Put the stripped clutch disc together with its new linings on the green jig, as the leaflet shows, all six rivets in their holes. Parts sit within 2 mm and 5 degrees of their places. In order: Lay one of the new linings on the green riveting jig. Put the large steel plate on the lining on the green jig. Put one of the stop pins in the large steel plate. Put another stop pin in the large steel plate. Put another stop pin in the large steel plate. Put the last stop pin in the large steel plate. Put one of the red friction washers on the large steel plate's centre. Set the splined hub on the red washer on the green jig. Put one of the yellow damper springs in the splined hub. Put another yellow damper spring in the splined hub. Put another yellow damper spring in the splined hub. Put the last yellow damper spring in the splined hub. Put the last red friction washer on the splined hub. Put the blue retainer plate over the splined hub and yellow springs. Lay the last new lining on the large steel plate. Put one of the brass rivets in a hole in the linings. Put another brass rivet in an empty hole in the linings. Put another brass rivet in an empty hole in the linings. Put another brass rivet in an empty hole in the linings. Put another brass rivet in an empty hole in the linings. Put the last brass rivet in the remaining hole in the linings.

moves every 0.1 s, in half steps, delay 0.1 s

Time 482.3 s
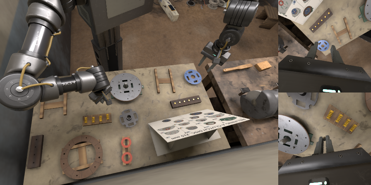C563 R470693333500600500436500423010e430599295 L599644363500600500423500563042e614554418

R581500599e688504532
R581498599e688492551
R580500601e679492571
R581500599
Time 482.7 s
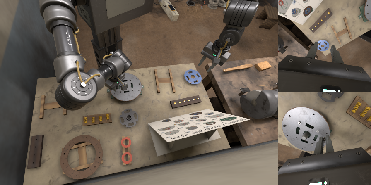C563 R486693353500600500436500423010e467601301 L599644363500600500423500563042e614554418

R576508599
R567526584
R552544566
R531550537
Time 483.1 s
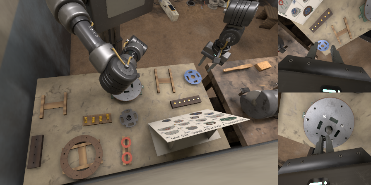C563 R502695373500600500436500423010e494603317 L599644363500600500423500563042e614554418

R513546517
R501528503
R498512499
hold
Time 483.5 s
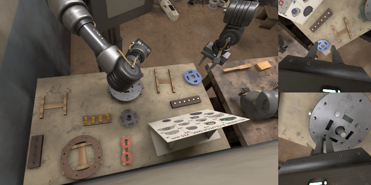C563 R506704378500600500436500423010e497611323 L599644363500600500423500564042e614554418

hold
hold
R500502500
R500504500
